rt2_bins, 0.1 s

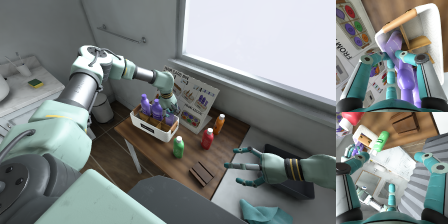R 407 -68 214, -6 78 -62, -99 -12 -5, 105, tips 0 -60 147, 52 30 147, -52 30 146. L 573 310 147, 14 -2 -99, -99 -1 -14, 8, tips 0 16 146, 8 -6 145, -7 -7 146. Base. Head 30 46. Camera 97 41 724, 60 35 -72, 50 -86 0

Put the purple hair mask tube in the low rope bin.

0 128 128 128 128 128 128 67 128 128 128 128 128 128 128 128 128 128 128 128 128 128 128 215 128 130 128 131 127 129 125 127 128 128 128 128 128 128
